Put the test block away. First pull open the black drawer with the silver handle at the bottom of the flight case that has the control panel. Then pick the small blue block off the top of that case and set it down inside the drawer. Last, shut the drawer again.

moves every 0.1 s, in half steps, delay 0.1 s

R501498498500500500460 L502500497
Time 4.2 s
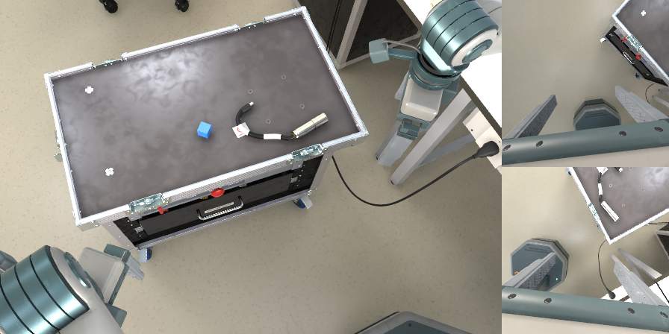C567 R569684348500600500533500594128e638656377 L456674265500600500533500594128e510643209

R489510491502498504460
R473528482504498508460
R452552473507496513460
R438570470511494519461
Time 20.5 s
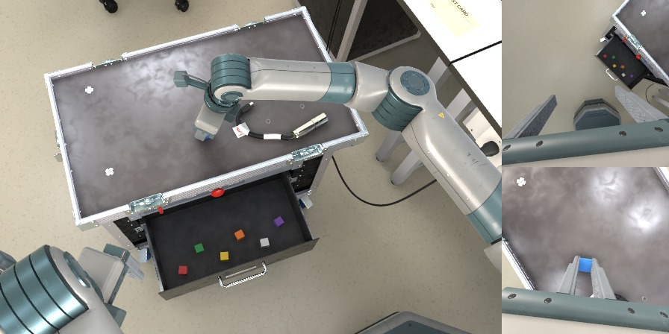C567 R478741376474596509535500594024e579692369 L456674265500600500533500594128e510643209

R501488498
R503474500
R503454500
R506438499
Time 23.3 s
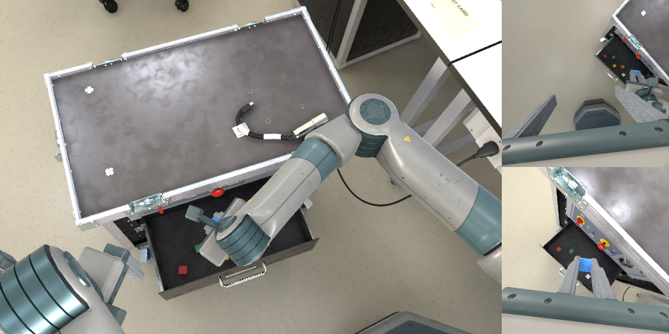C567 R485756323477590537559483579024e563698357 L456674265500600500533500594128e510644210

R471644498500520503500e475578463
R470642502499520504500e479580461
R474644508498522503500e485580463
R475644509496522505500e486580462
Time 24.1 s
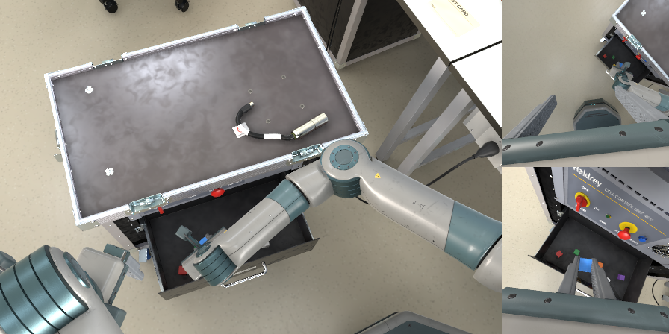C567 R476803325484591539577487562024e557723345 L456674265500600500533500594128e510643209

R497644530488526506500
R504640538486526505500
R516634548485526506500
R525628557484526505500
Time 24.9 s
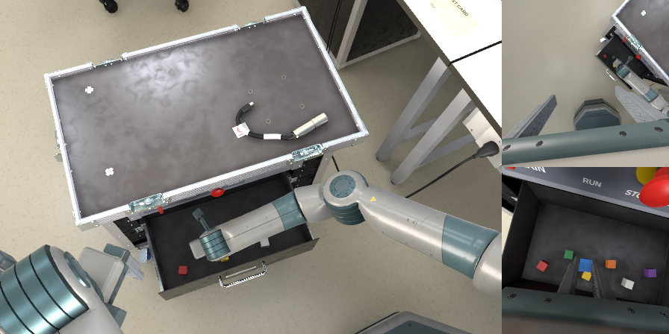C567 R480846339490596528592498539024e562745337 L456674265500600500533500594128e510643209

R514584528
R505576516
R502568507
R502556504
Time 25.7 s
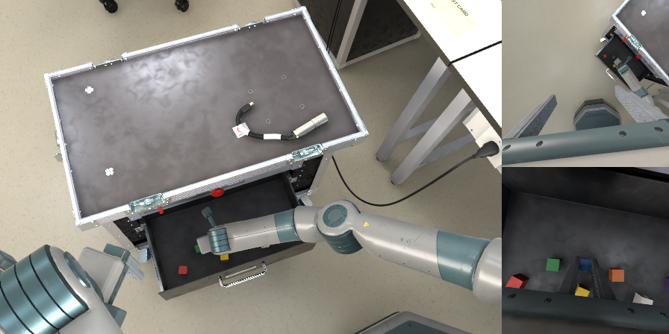C567 R482868344490596526593500536024e560756323 L456674265500600500533500594128e510643209

R501500498
hold
hold
hold
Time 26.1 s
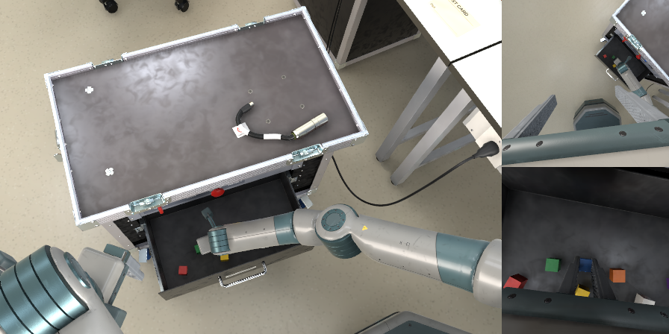C567 R482869344490596526593500536024e559756320 L456674265500600500533500594128e510643209

R503496500500500500515
R503496500500500500514
hold
hold
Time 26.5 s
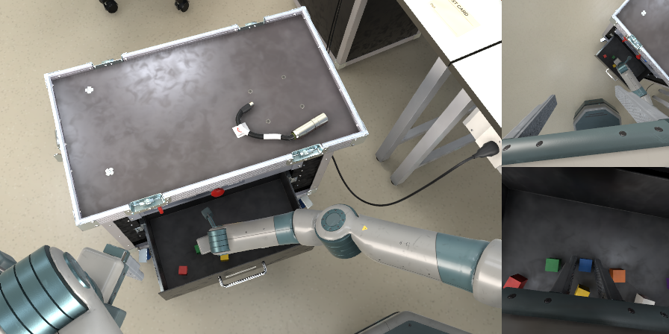C567 R482869344490596526593500536038e559756320 L456674265500600500533500594128e510643209

R501488498
R501472498
R503452500
R504432498
R510420487504500501500e524464574
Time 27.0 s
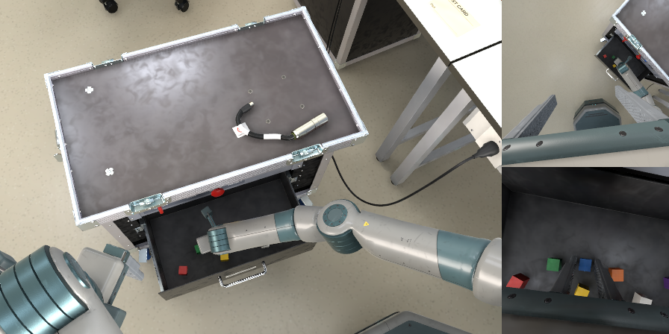C567 R482866344490596526593500536038e560755324 L456674265500600500533500594128e510643209

R516412469513500503500
R526408449522500504500
R534406436528502506500
R539404426531502506500
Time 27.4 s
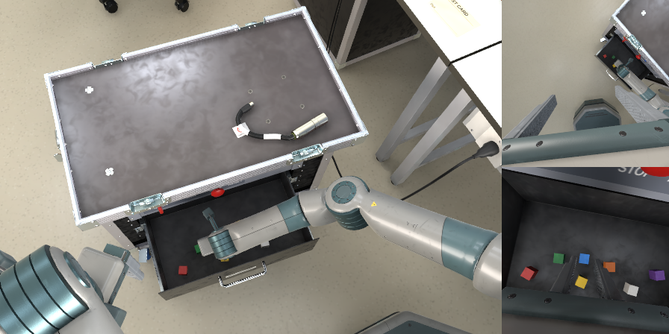C567 R484853341489594531593499536038e565750337 L456674265500600500533500594128e510643209

R543408417532502507500
R547418410532502507500e484494488
R553438402535502507500
R555464399535502507500
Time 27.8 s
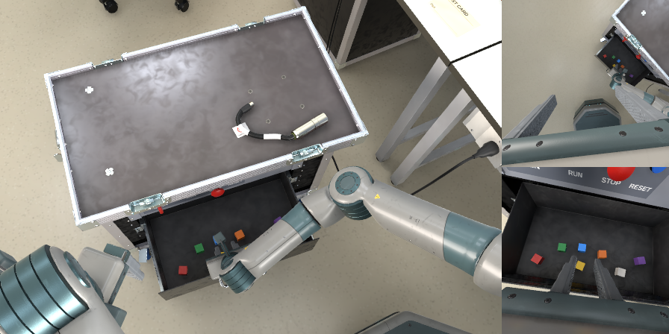C567 R491839329485587547594497535038e566747340 L456674265500600500533500594128e510643209

R558498398534502506500
R553526412531502506500
R543548437526502505500e485554421
R528554474520502503500
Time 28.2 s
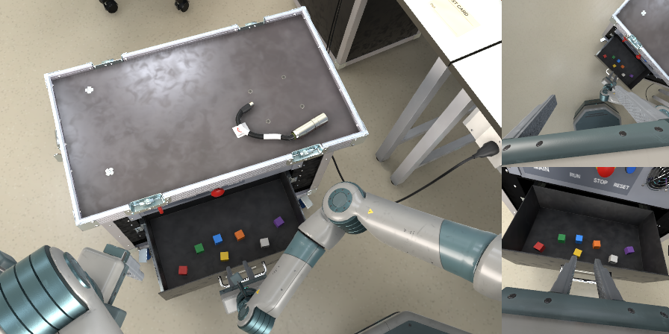C567 R499836313482577561594495534038e563753331 L456674265500600500533500594128e510643209

R510546507
R496532532
R489516544
R485506552
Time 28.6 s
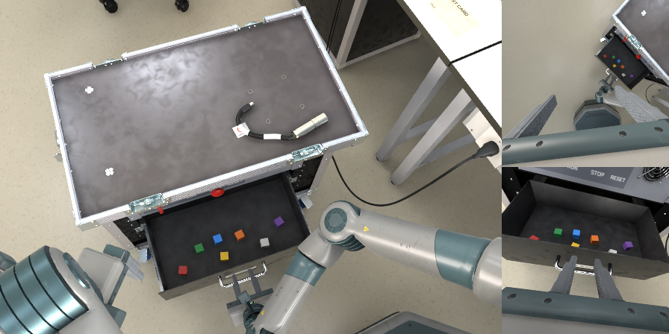C567 R502844312482571568594493532038e563758324 L456674264500600500533500594128e510643209

R481500558
R476498570
R471498586e504478531
R470498595e503476532
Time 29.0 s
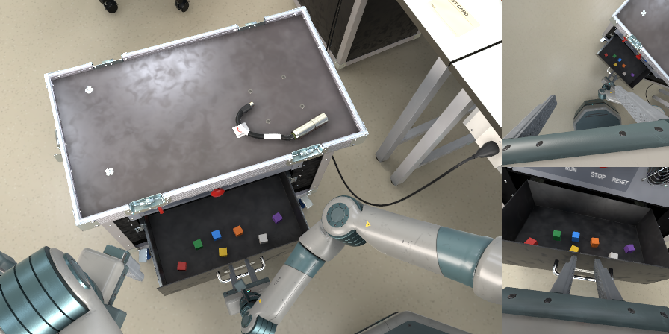C567 R499845320482571568594493532038e564757327 L456674264500600500533500594128e510643209

R466496607e503474532
R464496616502500501500e504476531
R462496622
R461494619
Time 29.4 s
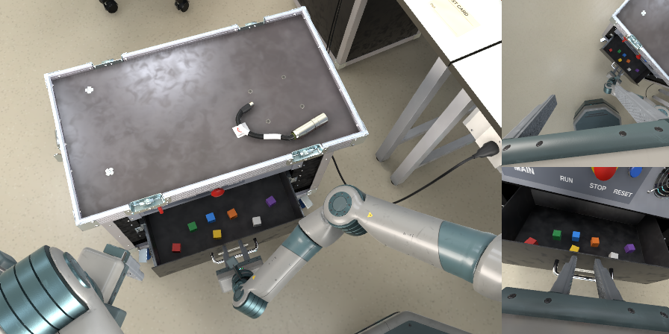C567 R494846335482571568594493533038e564753333 L456674265500600500533500594128e510643209

R462494615
R468494604
R471494594
R475494582
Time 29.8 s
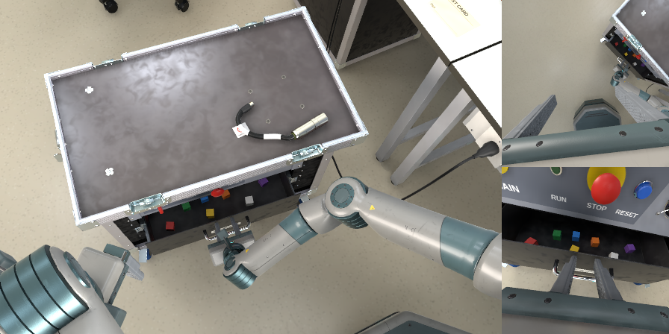C567 R488846352482571568594493533038e565750336 L456674265500600500533500594128e510643209

R479494570e490492497
R483494558e489492494
R486494545
R490496533
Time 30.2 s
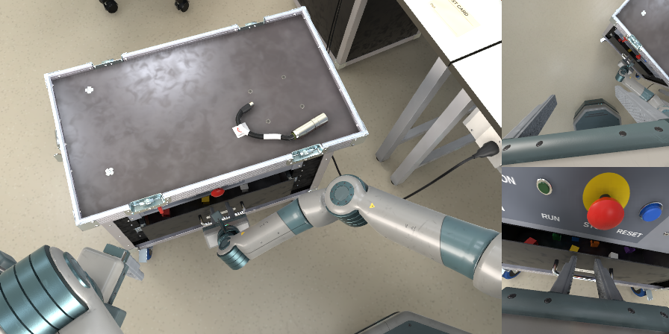C567 R484846364482571568594493533038e564749336 L456674265500600500533500594128e510643209

hold
hold
hold
R500498503
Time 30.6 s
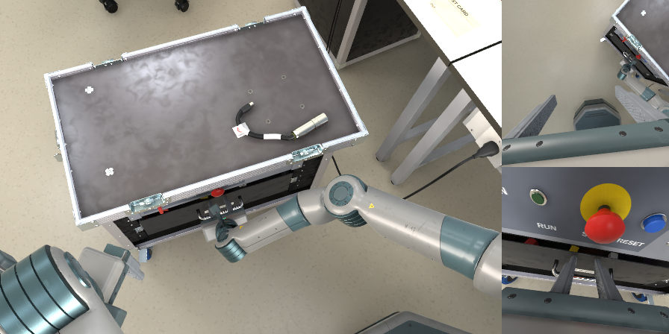C567 R483845368481571568594493533038e564748336 L456674265500600500533500594128e510643209

hold
R502496501
R509492482
R516486457
R524480425
R531476410
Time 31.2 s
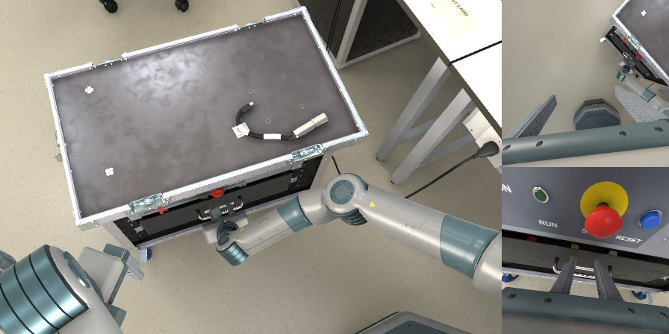C567 R484844364481571568594494533038e564748337 L456674265500600500533500594128e510643209

R532476406e503500502
R532476409e497500498
R528478418
R524480430
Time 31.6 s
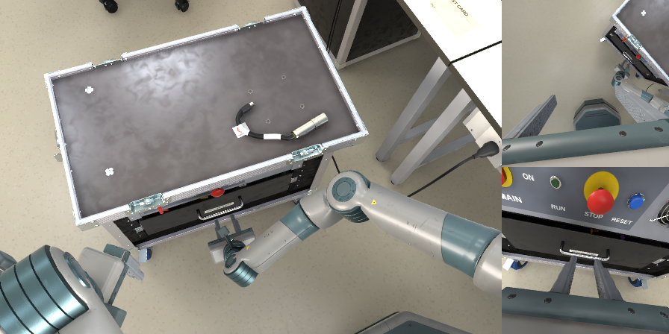C567 R489841350481571568594494533038e565748338 L456674265500600500533500594128e510643209

R517486452
hold
hold
hold
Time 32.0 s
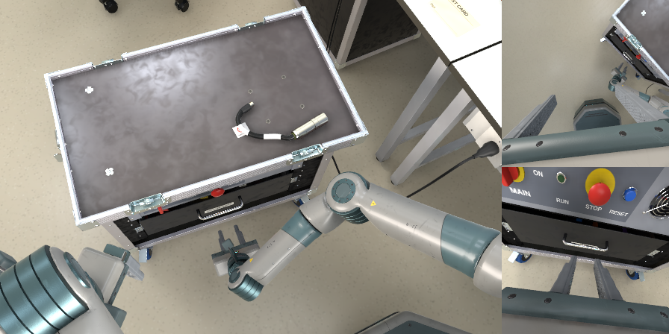C567 R492839343481571568594494533038e565748338 L456674265500600500533500594128e510643209

hold
hold
R501496498
hold
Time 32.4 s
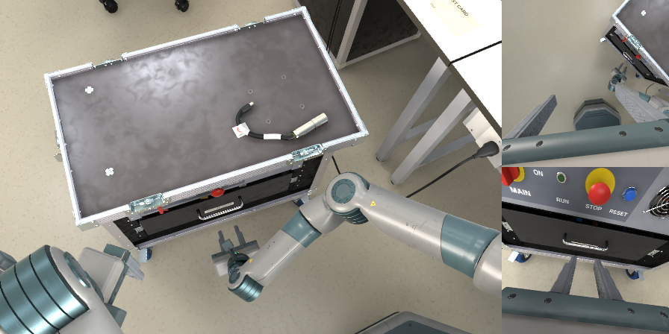C567 R492839342481571568594493532038e565748338 L456674265500600500533500594128e510643209

hold
hold
hold
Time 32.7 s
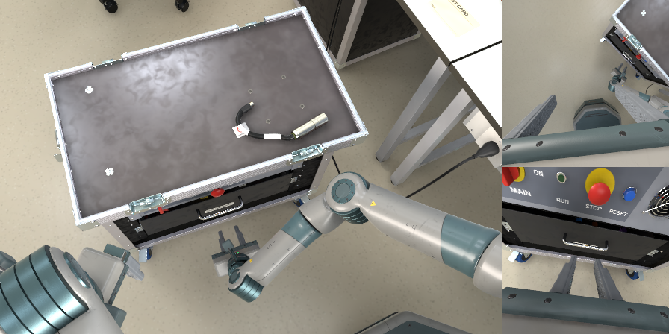C567 R492839342481571568594493532038e565748338 L456674265500600500533500594128e510643209

hold
hold
hold
hold
R501498498
done
